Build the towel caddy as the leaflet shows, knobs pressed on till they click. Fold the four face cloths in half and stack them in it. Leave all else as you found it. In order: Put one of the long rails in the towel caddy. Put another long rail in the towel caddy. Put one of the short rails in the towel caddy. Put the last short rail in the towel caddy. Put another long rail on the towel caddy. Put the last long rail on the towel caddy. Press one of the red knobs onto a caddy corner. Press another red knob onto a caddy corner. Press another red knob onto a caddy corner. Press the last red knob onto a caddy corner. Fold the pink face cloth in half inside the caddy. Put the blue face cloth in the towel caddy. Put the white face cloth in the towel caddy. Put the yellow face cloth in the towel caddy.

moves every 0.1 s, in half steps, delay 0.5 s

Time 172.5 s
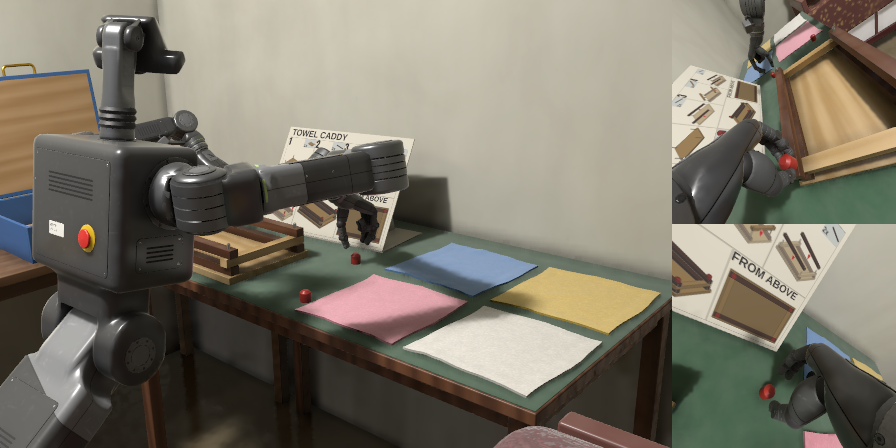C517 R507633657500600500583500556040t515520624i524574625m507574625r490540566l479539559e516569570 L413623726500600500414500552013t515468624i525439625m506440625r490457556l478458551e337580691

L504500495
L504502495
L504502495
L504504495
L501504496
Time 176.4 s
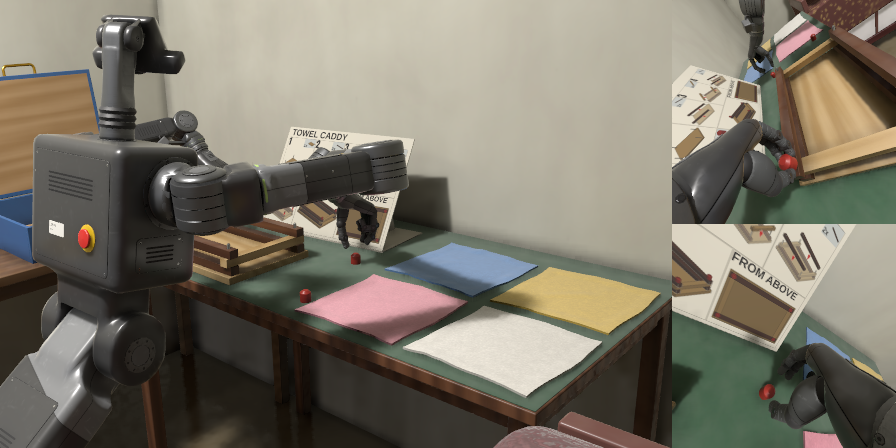C517 R507633657500600500583500556040t515520624i524574625m507574625r490540566l479539559e516569570 L413623726500600500414500552012t515468624i527441625m506440625r490457556l478458551e337580691

hold
L494504498
L498504499
hold
L499506497t508471488
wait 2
L496506499
L496504501
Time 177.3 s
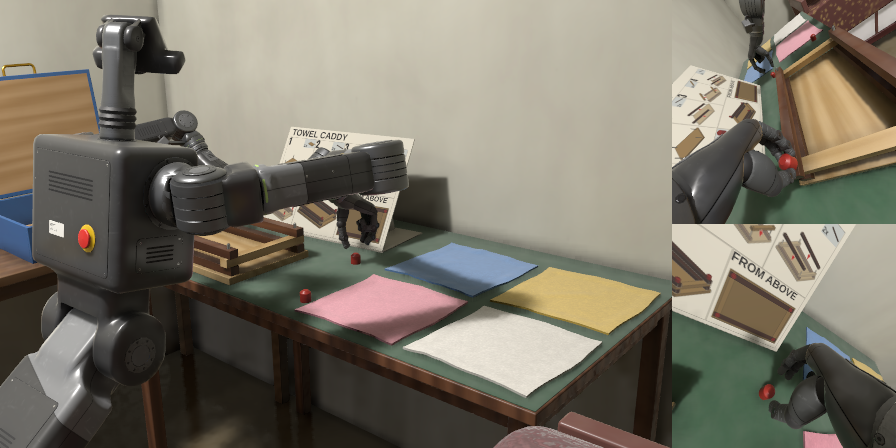C517 R507633657500600500583500556040t515520624i524574625m507574625r490540566l479539559e516569570 L413623726500600500414500552012t515468624i527441625m506440625r490457556l478458551e337581691

hold
L498502499
L498500499
L497500501
hold
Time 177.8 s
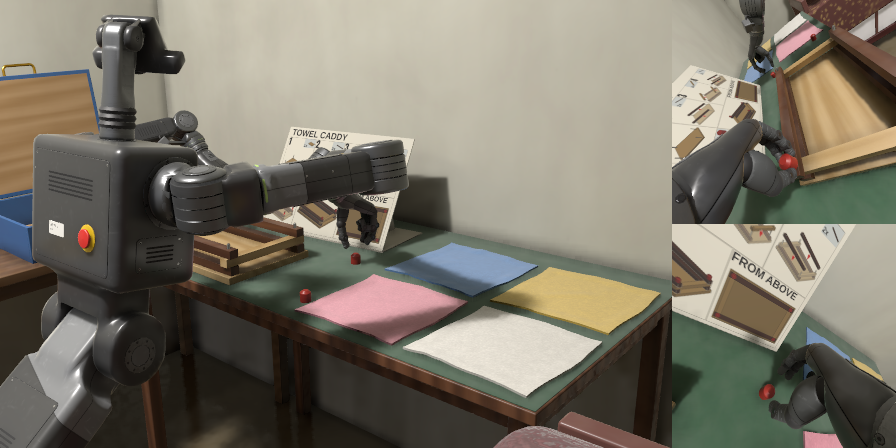C517 R507633657500600500583500556040t515520624i524574625m507574625r490540566l479539559e516569570 L413623726500600500414500552012t517468624i527440625m506441625r490457556l478458551e337581691

L503498499t504471488i493522490m500508496
L501500498
L501504498t504472489
Lt504479493i490515494m500506497
L501504498t505476491i489516493m500507497
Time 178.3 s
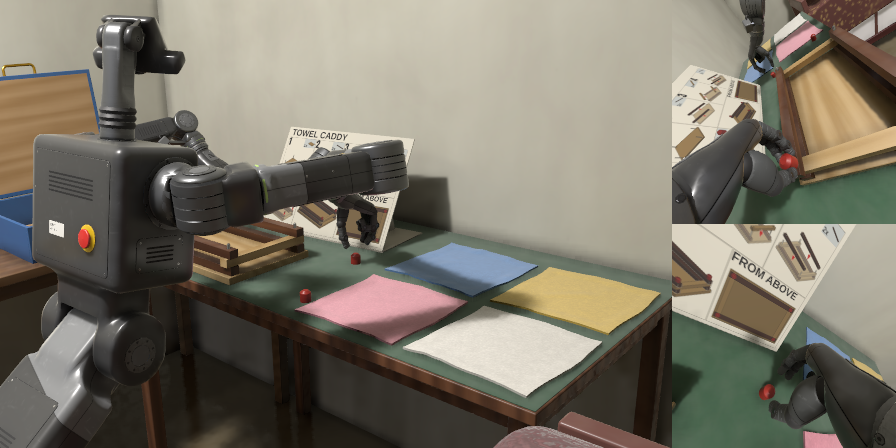C517 R507633657500600500583500556040t515520624i524574625m507574625r490540566l479539559e516569570 L413623726500600500414500552012t518468624i527440625m506441625r490457556l478458551e338581691

L501506498t505473489i490519491m500509496
L501508498t504472488i495520491
Lt500471489i498521492
Lt497471489i500519493m500507497
L497508497t495471489i498520492
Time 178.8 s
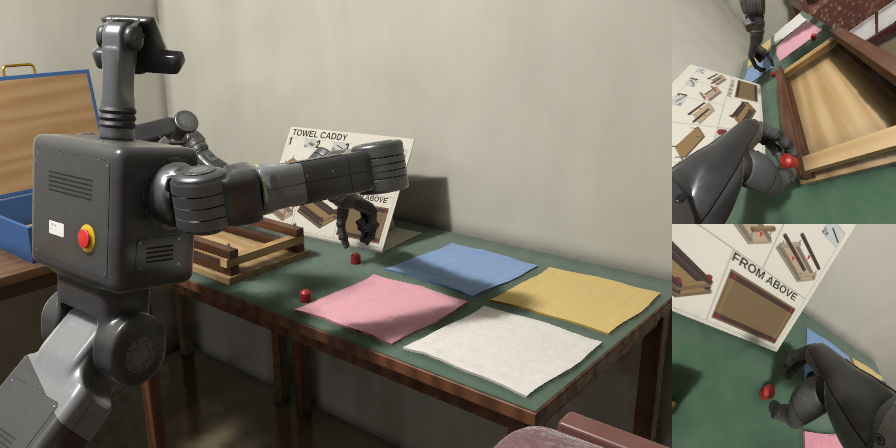C517 R507632657500600500583500556040t515520624i524574625m507574625r490540566l479539559e516569570 L413623727500600500414500551011t517467624i530442625m507440625r490457556l478458551e338581691

hold
L499508497t494472489
hold
L501506498
L501504498
